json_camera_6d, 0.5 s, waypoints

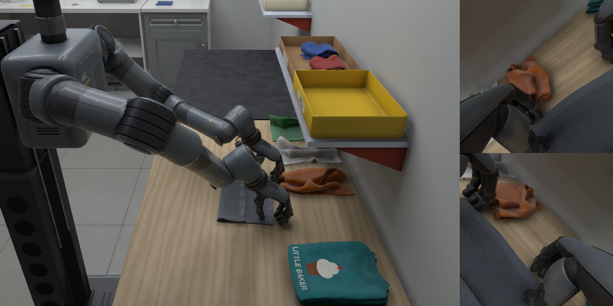R 115 178 1193, -8 86 50, 98 -2 19, 29, tips 17 24 123, 26 69 125, 6 70 124, -15 70 121. L 118 79 1359, -7 86 51, -100 -6 -3, 30, tips 17 -23 123, 26 -70 124, 6 -70 125, -15 -70 121. Base. Camera 782, 0 -86 -51
{"right": {"position": [0.115, 0.178, 1.193], "rotation": [-0.175, -0.508, 0.843, 0.981, -0.021, 0.191], "gripper": 0.029, "thumb": [0.017, 0.024, 0.123], "index": [0.026, 0.069, 0.125], "middle": [0.006, 0.070, 0.124], "ring": [-0.015, 0.070, 0.121]}, "left": {"position": [0.118, 0.079, 1.359], "rotation": [-0.002, 0.511, -0.860, -0.998, -0.060, -0.033], "gripper": 0.030, "thumb": [0.017, -0.023, 0.123], "index": [0.026, -0.070, 0.124], "middle": [0.006, -0.070, 0.125], "ring": [-0.015, -0.070, 0.121]}, "base": [0.000, 0.000, 0.000]}

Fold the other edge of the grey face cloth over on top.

{"right": {"position": [0.114, 0.182, 1.195], "rotation": [-0.174, -0.504, 0.846, 0.983, -0.040, 0.179], "gripper": 0.030, "thumb": [0.017, 0.024, 0.123], "index": [0.026, 0.070, 0.125], "middle": [0.006, 0.070, 0.124], "ring": [-0.015, 0.070, 0.121]}, "left": {"position": [0.118, 0.083, 1.362], "rotation": [-0.002, 0.513, -0.859, -0.999, -0.035, -0.019], "gripper": 0.017, "thumb": [0.017, -0.030, 0.122], "index": [0.026, -0.064, 0.123], "middle": [0.006, -0.066, 0.123], "ring": [-0.014, -0.063, 0.121]}, "base": [0.000, 0.000, 0.000]}
